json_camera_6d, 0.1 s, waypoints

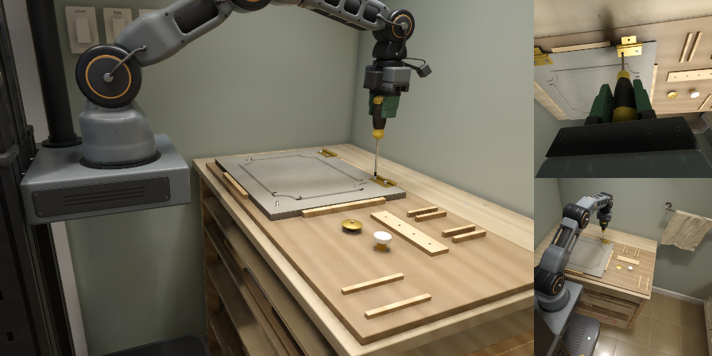R 276 -159 925, -2 94 33, 46 30 -83, 32. Base. Camera 362, 1 -94 -33
{"arm": {"position": [0.276, -0.159, 0.925], "rotation": [0.889, -0.133, 0.439, 0.458, 0.305, -0.835], "gripper": 0.032}, "base": [0.000, 0.000, 0.000]}

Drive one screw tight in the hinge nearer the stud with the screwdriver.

{"arm": {"position": [0.275, -0.157, 0.926], "rotation": [0.982, -0.041, 0.182, 0.185, 0.330, -0.926], "gripper": 0.001}, "base": [0.000, 0.000, 0.000]}
